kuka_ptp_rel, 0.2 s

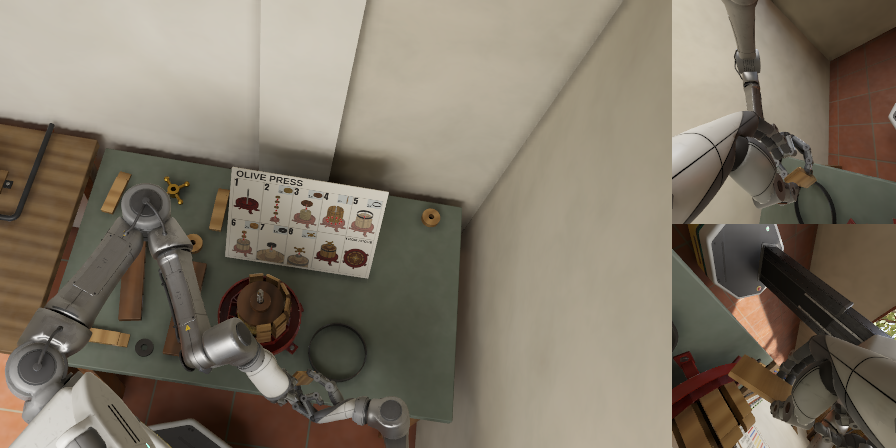R joints 20 64 -44 102 -43 70 -28, 437 -170 185, 27 96 -9, -89 21 -41, 29, tips 15 28 134, 26 73 135, 8 73 135, -11 47 60. L joints 84 31 -78 140 53 -64 18, 385 -127 285, 39 -4 -92, 30 95 9, 44, tips 14 -21 134, 25 -81 135, 7 -80 136, -11 -43 71. Torso joints 763. Base. Camera 110 -270 1769, 41 16 -90, 56 -82 11

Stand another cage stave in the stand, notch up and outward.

R: PTP_REL {A1 -3.75, A2 -2.98, A3 1.45, A4 2.09, A5 2.09, A6 -2.14, A7 -3.57}
R: GRIP(14.4)
L: PTP_REL {A1 -0.03, A2 0.00, A3 -0.01, A4 -0.07, A5 0.02, A6 0.05, A7 -0.07}
